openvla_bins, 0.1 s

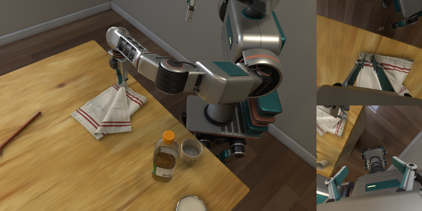R 131 -397 1000, -6 63 77, 9 -77 63, 144. L -178 -113 1175, -5 63 77, 70 57 -42, 25. Camera 877, 6 -63 -78

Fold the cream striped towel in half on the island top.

128 128 128 128 128 128 255 127 127 128 128 128 128 70
